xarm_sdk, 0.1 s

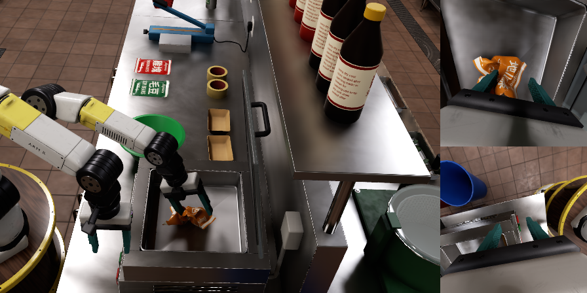R 224 -516 297, 0 0 -100, -71 71 0, 65. L 532 -505 164, 23 -33 -91, 53 -75 41, 80. Camera -106 -1097 1224, 57 47 -67, 69 -72 8
right.set_servo_cartesian([223.6, -516.3, 296.7, -179.9, -0.1, -135.1])
right.set_gripper_position(501)
left.set_servo_cartesian([531.9, -504.9, 163.9, 156.0, 0.2, 35.1])
left.set_gripper_position(616)

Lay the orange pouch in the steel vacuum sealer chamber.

left.set_servo_cartesian([531.1, -504.4, 176.7, 156.0, 0.2, 35.1])
left.set_gripper_position(617)
